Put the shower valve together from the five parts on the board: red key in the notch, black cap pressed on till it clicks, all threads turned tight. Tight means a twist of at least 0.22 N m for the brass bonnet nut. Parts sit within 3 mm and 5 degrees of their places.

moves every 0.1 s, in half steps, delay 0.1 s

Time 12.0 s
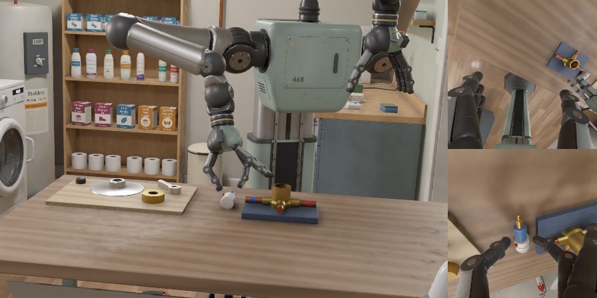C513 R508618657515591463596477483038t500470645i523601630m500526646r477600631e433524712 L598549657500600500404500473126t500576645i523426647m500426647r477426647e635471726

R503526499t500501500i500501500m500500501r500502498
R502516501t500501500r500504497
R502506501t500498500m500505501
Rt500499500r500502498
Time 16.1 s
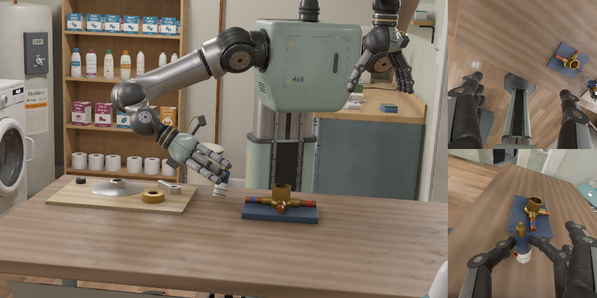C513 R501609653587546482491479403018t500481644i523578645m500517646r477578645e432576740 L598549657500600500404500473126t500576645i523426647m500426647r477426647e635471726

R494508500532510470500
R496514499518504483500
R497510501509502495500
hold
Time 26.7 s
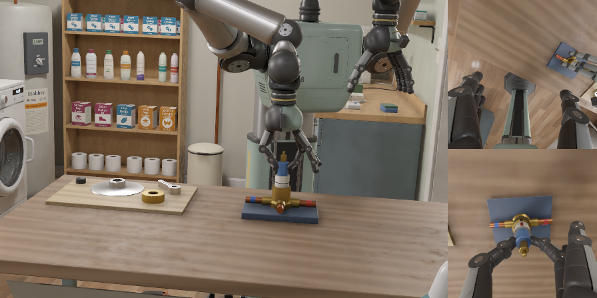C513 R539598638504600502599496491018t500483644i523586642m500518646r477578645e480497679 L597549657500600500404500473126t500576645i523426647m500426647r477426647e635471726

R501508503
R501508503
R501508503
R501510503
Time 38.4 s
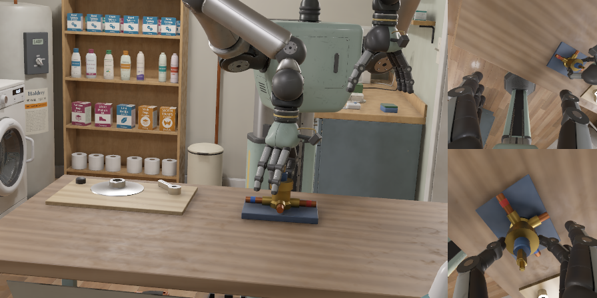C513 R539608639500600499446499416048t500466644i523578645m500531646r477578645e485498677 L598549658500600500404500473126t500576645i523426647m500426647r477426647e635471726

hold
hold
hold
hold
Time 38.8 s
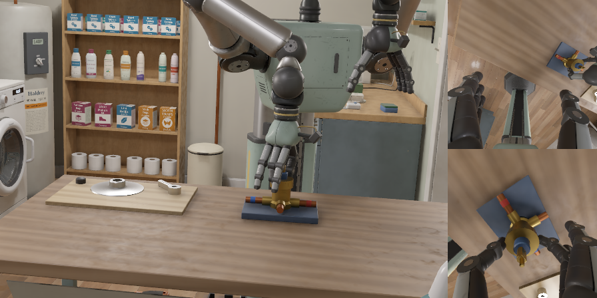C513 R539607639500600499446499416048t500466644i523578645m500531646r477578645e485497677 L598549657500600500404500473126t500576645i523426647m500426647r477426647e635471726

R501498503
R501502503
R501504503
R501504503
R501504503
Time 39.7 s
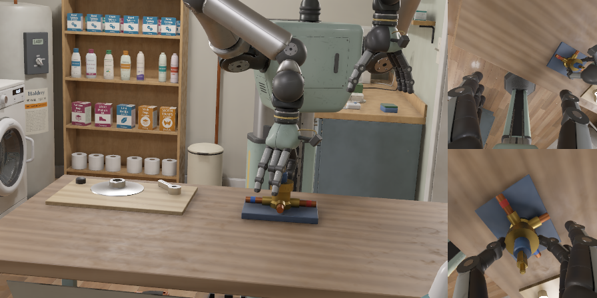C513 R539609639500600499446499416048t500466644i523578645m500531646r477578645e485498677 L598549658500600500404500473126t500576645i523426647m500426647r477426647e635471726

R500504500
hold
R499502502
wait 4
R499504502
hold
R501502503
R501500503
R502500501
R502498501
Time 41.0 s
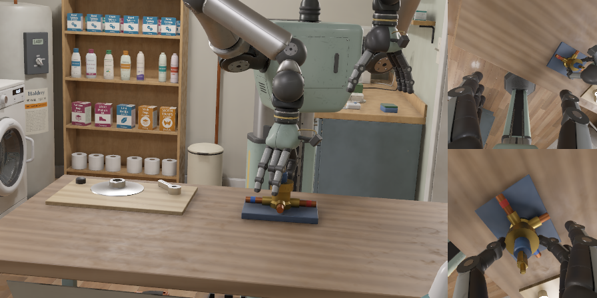C513 R539609639500600499446499416048t500466644i523578645m500531646r477578645e485498677 L598549657500600500404500473126t500576645i523426647m500426647r477426647e635471726

R501498498
R500498500
R500496500
R500498500
R501500503
R501504503
hold
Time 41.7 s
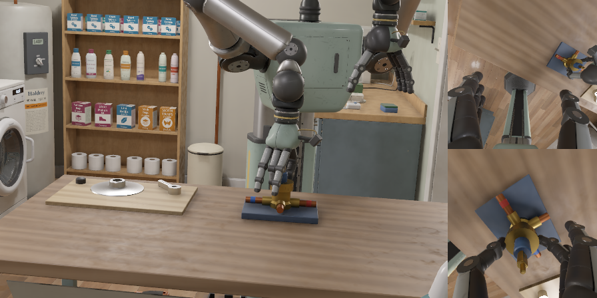C513 R539609639500600498446498416048t500466644i523578645m500531646r477578645e485497677 L598549658500600500404500473126t500576645i523426647m500426647r477426647e635471726

R501506503
R499504502
R497502501
R499502504
hold
R499504502
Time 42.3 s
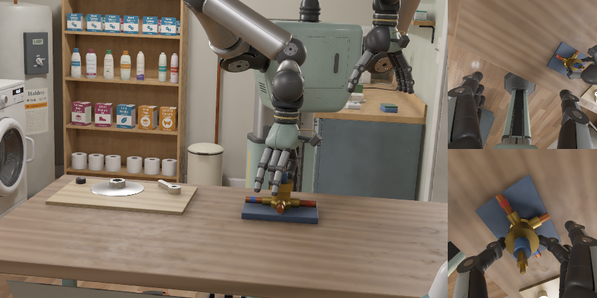C513 R539609639500600498446499416048t500466644i523578645m500531646r477578645e485497677 L598549657500600500404500473126t500576645i523426647m500426647r477426647e635471726

hold
R500506504
R499504504
R498502506
R500502504
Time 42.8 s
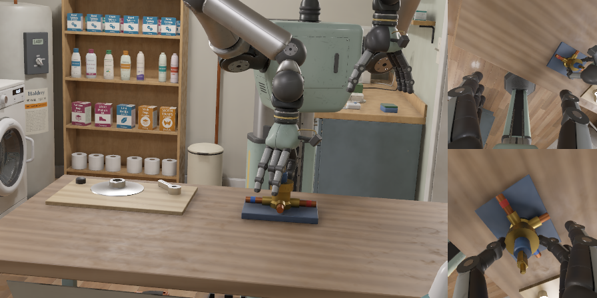C513 R539609639500600498446498416048t500466644i523578645m500531646r477578645e485497677 L598549657500600500404500473126t500576645i523426647m500426647r477426647e635471726

hold
R500504504
hold
R499506504
R500504504
R501502507
hold
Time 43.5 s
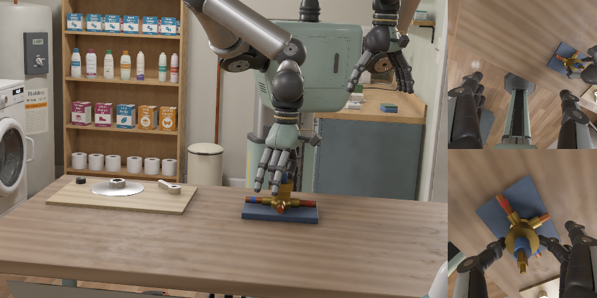C513 R539609639500600498446498416048t500466644i523578645m500532646r477578645e485497677 L598549657500600500404500473126t500576645i523426647m500426647r477426647e635471726

R501500507
R503498508
R506500507
R506498507
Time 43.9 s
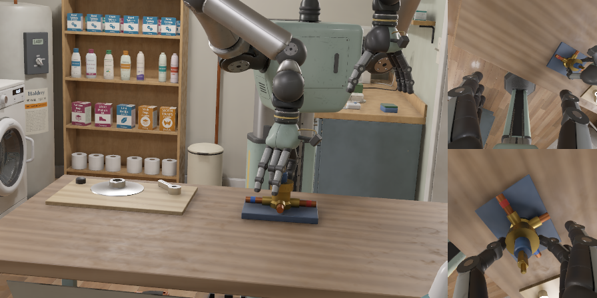C513 R539609639499600498446498416048t500466644i523578645m500532646r477578645e485497677 L597549657500600500404500473126t500576645i523426647m500426647r477426647e635471726

R504496506t500528491
R501498503
R501502503
R501504503
hold
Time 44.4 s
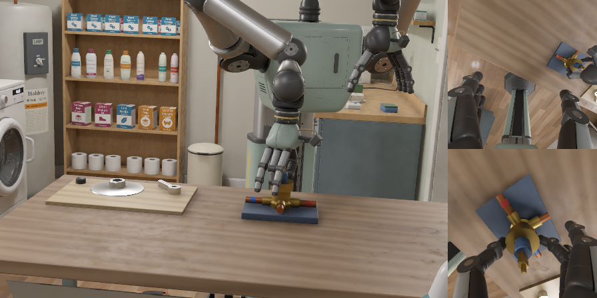C513 R539609639499600498446498416048t500466644i523578645m500532646r477578645e485497677 L598549658500600500404500473126t500576645i523426647m500426647r477426647e635471726

R503506503
R504504501
R503500499
R502502501
hold
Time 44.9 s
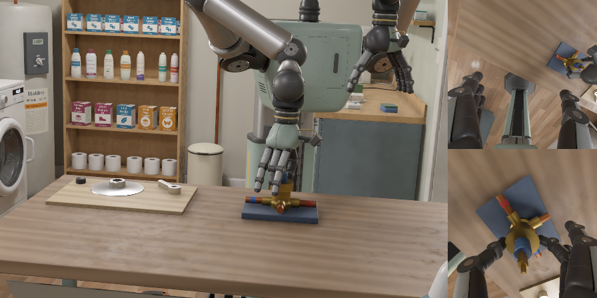C513 R539609639499600499446499416048t500466644i523578645m500532646r477578645e486497677 L597549658500600500404500473126t500576645i523426647m500426647r477426647e635471726

R499504502
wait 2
R500502500
R499500497
R500500496
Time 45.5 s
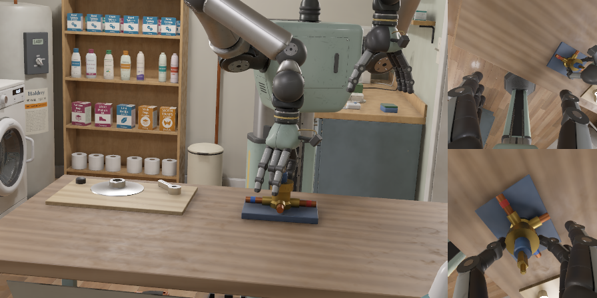C513 R539609639500600499446499416048t500466644i523578645m500532646r477578645e486497677 L598549658500600500404500473126t500576645i523426647m500426647r477426647e635471726

R500498496
R498498499t500530491m500456480
R499500502
R499502502
hold
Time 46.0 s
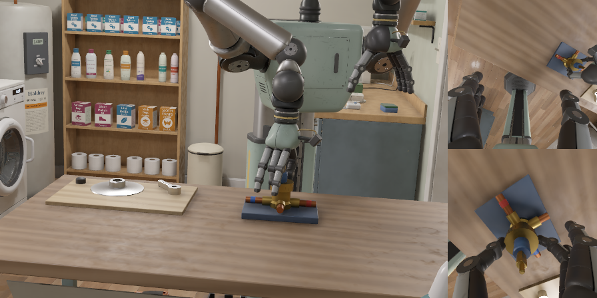C513 R539609638500600499446499416048t500465644i523578645m500531646r477578645e485497677 L598549657500600500404500473126t500576645i523426647m500426647r477426647e635471726

R499504504
R499504502
R496500500
hold
R495500502
R495498502m500458481
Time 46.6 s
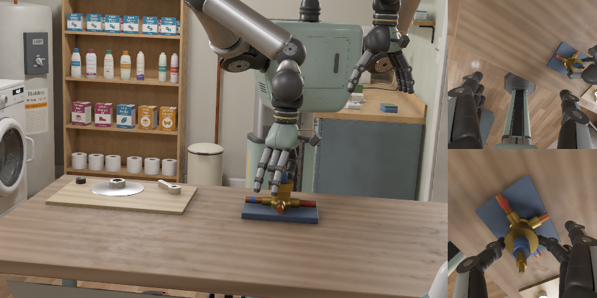C513 R539609638500600499446499416048t500465644i523578645m500530646r477578645e485497677 L598549657500600500404500473126t500576645i523426647m500426647r477426647e635471726

R497500503
R497502503t500530491
R499502504
R499504504
hold
R496504505
R495502507
R494502509
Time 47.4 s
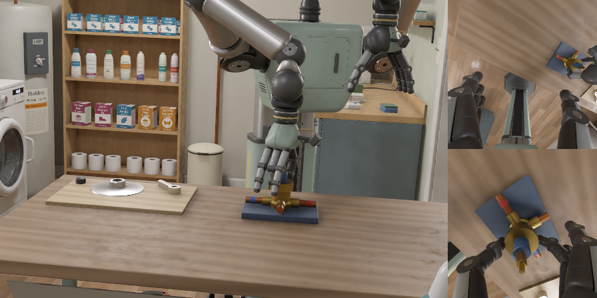C513 R539609639500600498446499416048t500465644i523578645m500531646r477578645e485497677 L598549657500600500404500473126t500576645i523426647m500426647r477426647e635471726

R494500509
R494498509
R498500506
R500502506
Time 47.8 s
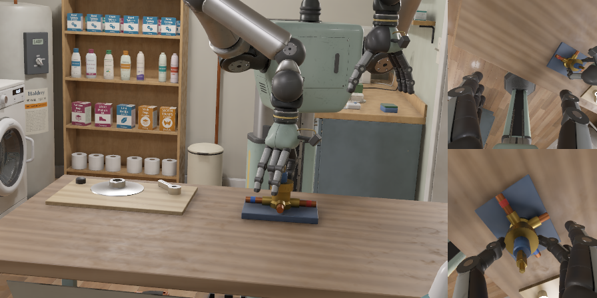C513 R539608639500600498446499416048t500465644i523578645m500531646r477578645e485497677 L598549657500600500404500473126t500576645i523426647m500426647r477426647e635471726

R500504504
R499506504
hold
R499504508
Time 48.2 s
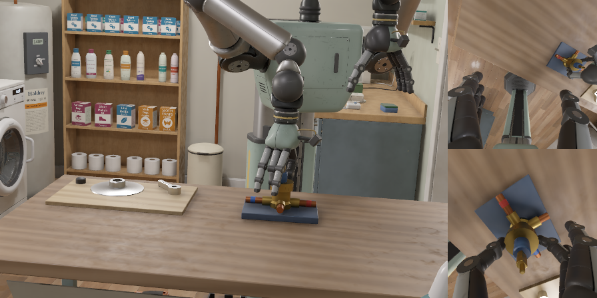C513 R539609639500600498446499416048t500465644i523578645m500531646r477578645e485497677 L598549658500600500404500473126t500576645i523426647m500426647r477426647e635471726

R498502510
hold
R500504506
R500504504
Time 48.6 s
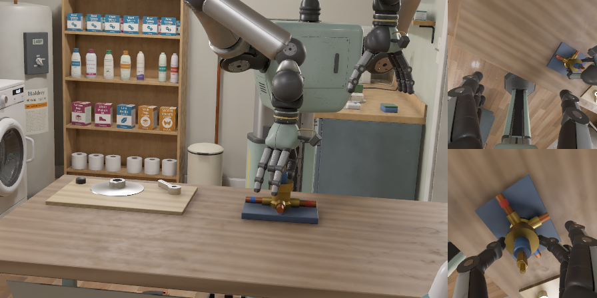C513 R539609639500600498446499416048t500465644i523578645m500531646r477578645e485497677 L598549657500600500404500473126t500576645i523426647m500426647r477426647e635471726

R500506504
hold
hold
R500502506
R503500508
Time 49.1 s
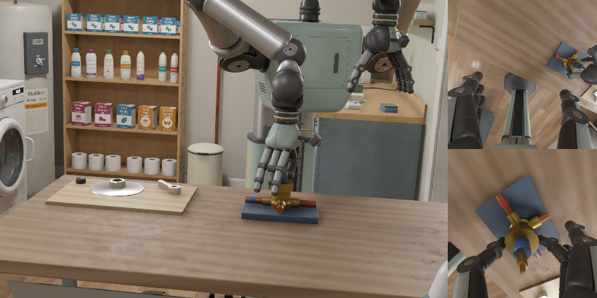C513 R539609639500600498446499416048t500465644i523578645m500531646r477578645e485497677 L598549657500600500404500473126t500576645i523426647m500426647r477426647e635471726

R503502510
R504500512
R504498506
R503500503
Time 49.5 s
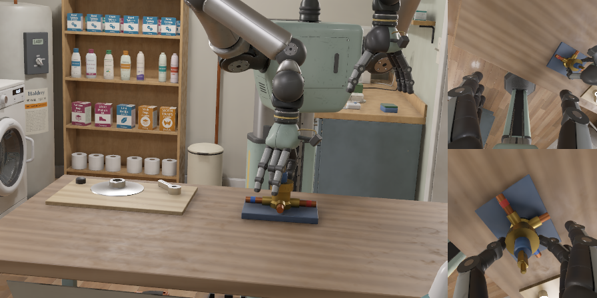C513 R539609639500600498446498416048t500467644i523578645m500532646r477578645e486496677 L597549657500600500404500473126t500576645i523426647m500426647r477426647e635471726

R503502503
R503504503t500527492
hold
R503504503
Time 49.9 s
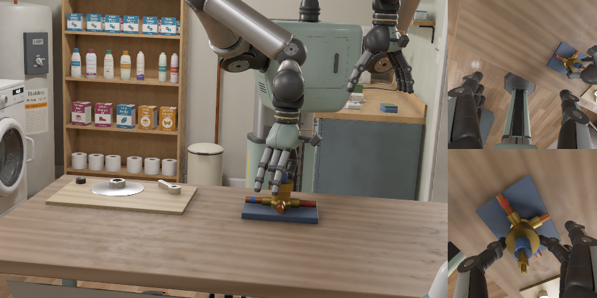C513 R539609639500600498446498416048t500466644i523578645m500532646r477578645e486497677 L597549657500600500404500473126t500576645i523426647m500426647r477426647e635471726

R506502502
R507500503
R509500506
R508498501
R504498500
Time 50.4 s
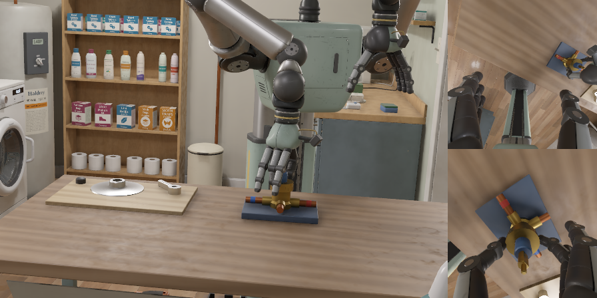C513 R539609639499600499446498416048t500467644i523578645m500532646r477578645e486497677 L597549657500600500404500473126t500576645i523426647m500426647r477426647e635471726

R504500500
R502502501
hold
R502504501
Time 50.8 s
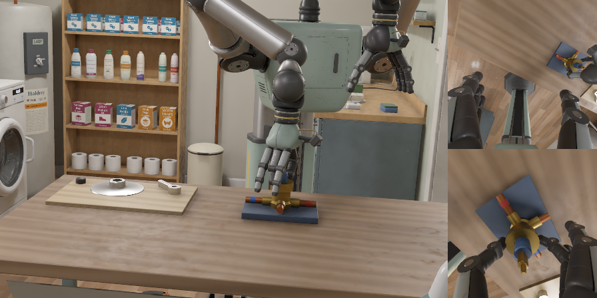C513 R539609639499600499446499416048t500466644i523578645m500532646r477578645e486497677 L598549658500600500404500473126t500576645i523426647m500426647r477426647e635471726

R504502500
R503500497
R503500499
R500502500
R499502502
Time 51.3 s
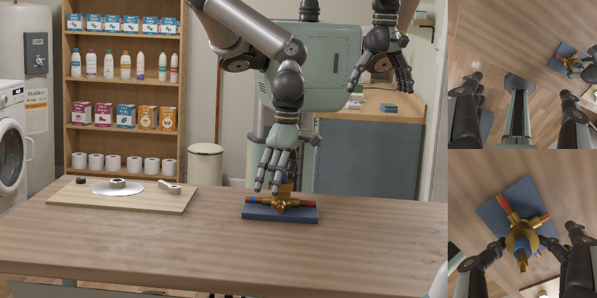C513 R539609639499600499446499416048t500466645i523578645m500532646r477578645e486497677 L598549658500600500404500473126t500576645i523426647m500426647r477426647e635471726

R499504502
hold
R503502499
R501500496
R502500494
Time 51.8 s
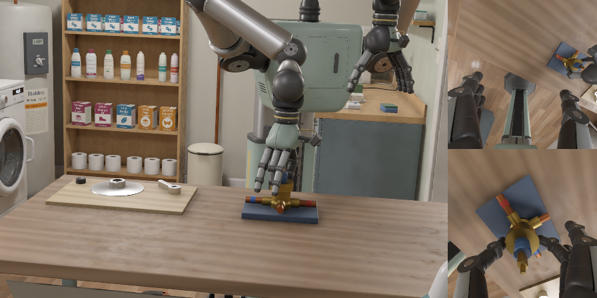C513 R539609639500600499446499416048t500466645i523578645m500531646r477578645e486497677 L598549658500600500404500473126t500576645i523426647m500426647r477426647e635471726

R502498494
R501498498
R500500500
R499500502
R499502502t500529491m500459482
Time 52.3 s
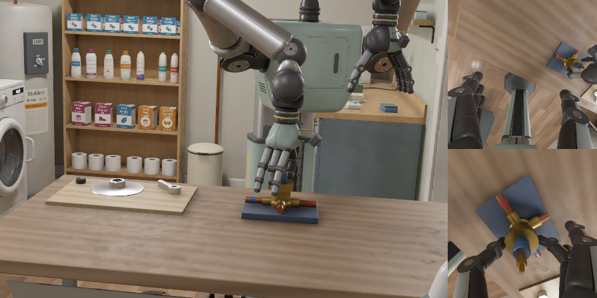C513 R539609638500600499446499416048t500465645i523578645m500531646r477578645e486497677 L598549657500600500404500473126t500576645i523426647m500426647r477426647e635471726

hold
R500502500
R499500497
R497500497
R497498497
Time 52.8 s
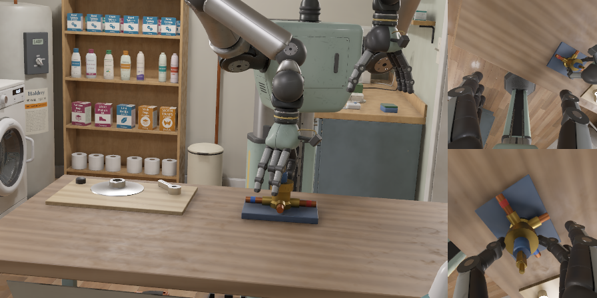C513 R539608638500600499446499416048t500465645i523578645m500530646r477578645e486497677 L598549658500600500404500473126t500576645i523426647m500426647r477426647e635471726

hold
R498498499
R499500502
R499502502
R499504502
hold
R497502501
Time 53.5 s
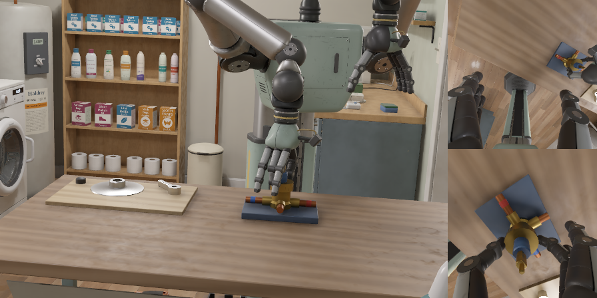C513 R539609638500600499446499416048t500465645i523578645m500530646r477578645e486497677 L598549658500600500404500473126t500576645i523426647m500426647r477426647e635471726

R493500501
hold
hold
R494498504
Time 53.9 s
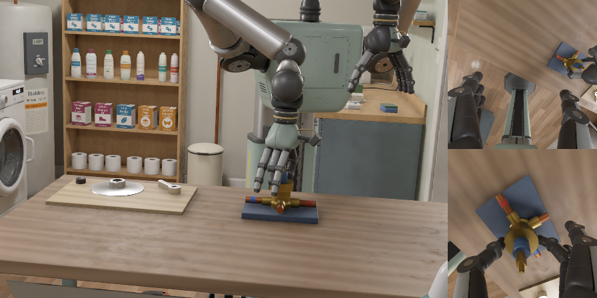C513 R539608639500600499446499416048t500465645i523578645m500530646r477578645e485497677 L598549657500600500404500473126t500576645i523426647m500426647r477426647e635471726

R494500504
R496502505
R499504504
hold
R499506504
R496504505
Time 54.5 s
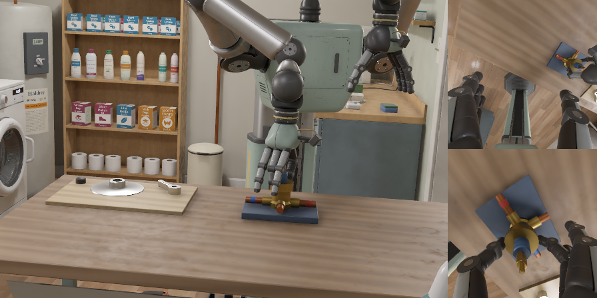C513 R539609639500600499446499416048t500465645i523578645m500531646r477578645e485497677 L598549658500600500404500473126t500576645i523426647m500426647r477426647e635471726

R495502507
R498502506
hold
R500504504
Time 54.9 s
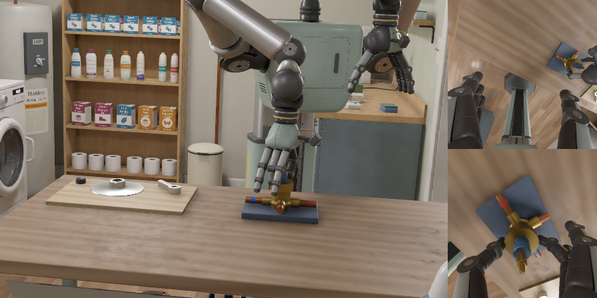C513 R539609639500600499446499416048t500465645i523578645m500531646r477578645e485496677 L598549657500600500404500473126t500576645i523426647m500426647r477426647e635471726

R500506504
hold
R498504506
R498502510
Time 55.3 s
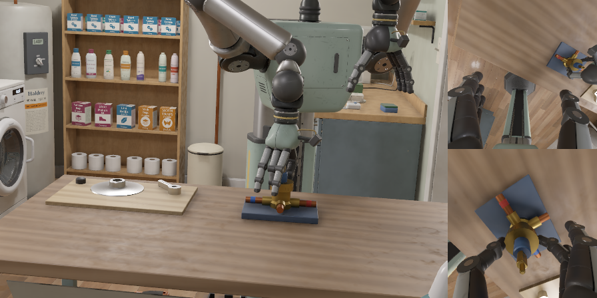C513 R539609639500600498446499416048t500465645i523578645m500531646r477578645e486497677 L598549657500600500404500473126t500576645i523426647m500426647r477426647e635471726

hold
R497502512t500529491m500457481
R501500509
R501500507
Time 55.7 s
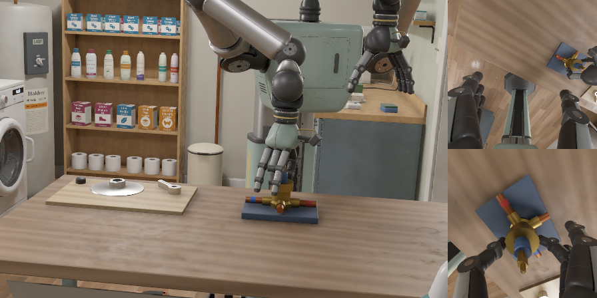C513 R539609639500600498446498416048t500466644i523578645m500532646r477578645e485496678 L598549657500600500404500473126t500576645i523426647m500426647r477426647e635471726

R500502504
R500504504
hold
hold
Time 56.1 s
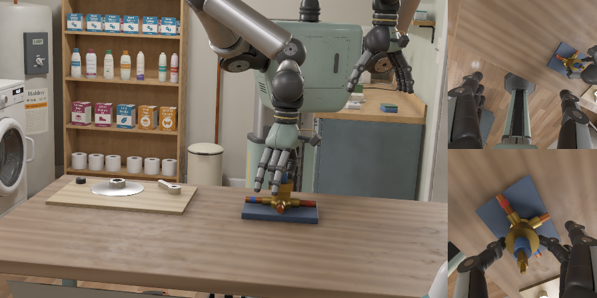C513 R539609639500600498446498416048t500466644i523578645m500531646r477578645e486496677 L598549658500600500404500473126t500576645i523426647m500426647r477426647e635471726

R500504504503546499500e494524489
R500504506503592499500
R501506507503610499500
R501506507502614501500e492530488
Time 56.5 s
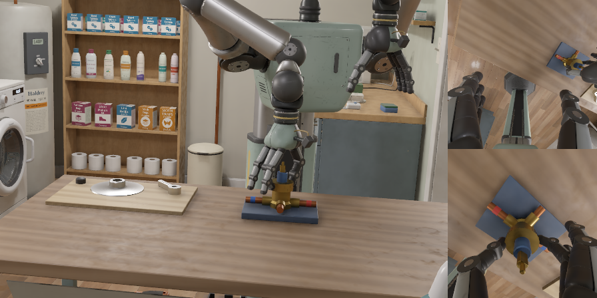C513 R539609639500600500411500455048t500466644i523578645m500532646r477578645e483500676 L597549657500600500404500473126t500576645i523426647m500426647r477426647e635471726

R501504507502616501500
R501504507500614500500
R503506508500614500500e493528491
R503506508500614500500
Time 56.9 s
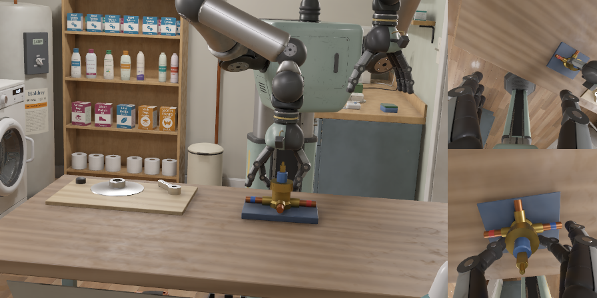C513 R539609639500600500404500528048t500466644i523578645m500531646r477578645e482503675 L598549657500600500404500473126t500576645i523426647m500426647r477426647e635471726

R504504506500614500500
R504504506500614500500e504506495
R504506506498612499500
R504506506496614499500e501506498
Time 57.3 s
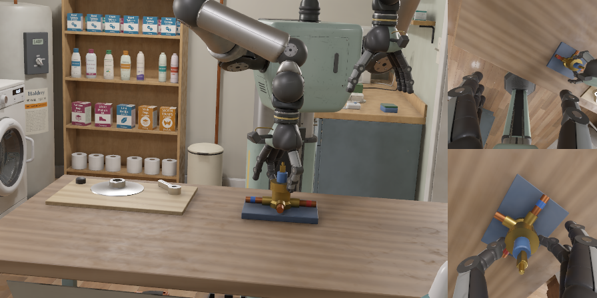C513 R539609639500600499467501594048t500466644i523578645m500531646r477578645e480506674 L598549657500600500404500473126t500576645i523426647m500426647r477426647e635471726

R504504506498616499500
R504504506498614499500
R503504503499612497500e507498499
R503504503499612497500
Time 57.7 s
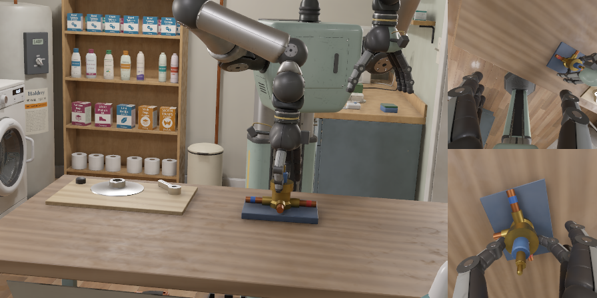C513 R539609639500600499549501587048t500465645i523578645m500531646r477578645e480506674 L597549657500600500404500473126t500576645i523426647m500426647r477426647e635471726

R503504503498614499500t500531490m500457481
R503504503500614500500e506504496
R501504503501616498500
R501504503498614499500e506502496
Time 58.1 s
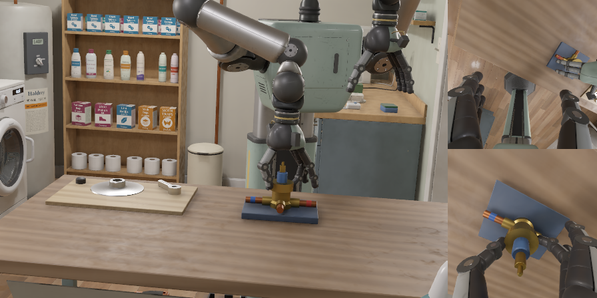C513 R539609639500600499598500522048t500465645i523578645m500531646r477578645e480507674 L598549657500600500404500473126t500576645i523426647m500426647r477426647e635471726

R500504504498616499500e508500497
R500504504500614500500
R500504504501614498500e503506497
R500506504501614498500t500524494m500466488
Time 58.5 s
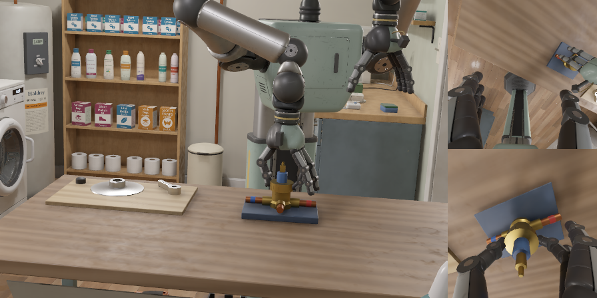C513 R539609639500600499581499441048t500465645i523578645m500531646r477578645e480507674 L598549657500600500404500473126t500576645i523426647m500426647r477426647e635471726

R500506504501614498500t500508499m500487498
R500506506498606499500t500499500m500500501
R502506505500568500500
R502504505500518500500t500499500m500499500
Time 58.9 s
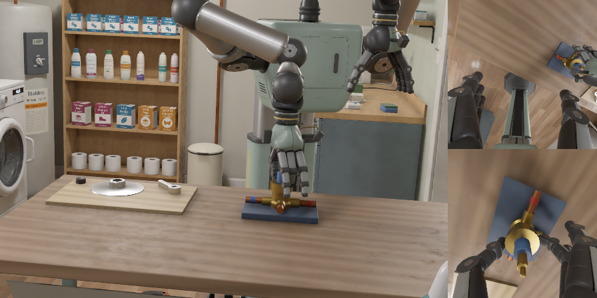C513 R539609639500600498526498404052t500464645i523578645m500534647r477578645e479508674 L598549657500600500404500473126t500576645i523426647m500426647r477426647e635471726

R500500504500458500500t500499500m500499499
R500498504499410502500t500497500m500501499
R503496503499390502500t500494500i500508496m500505499r500508496
R503496503501388503500i500514492m500505500r500514492e513484501
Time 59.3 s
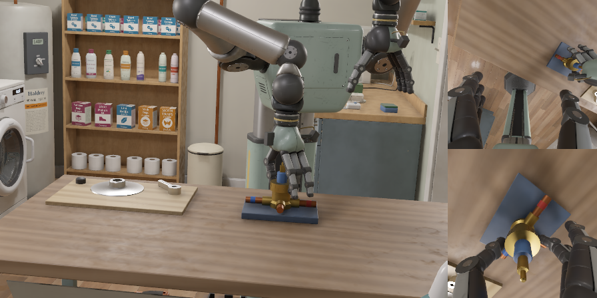C513 R539610639500600498569499428057t500461645i523579644m500536646r477580645e481506674 L597549657500600500404500473126t500576645i523426647m500426647r477426647e635471726

R501498503502386501500t500497500i500514492r500514492
R502500501502386501500i500513491r500513491
R501498503499386502500i500511492r500511492
R501496503499388502500i500509493r500509493
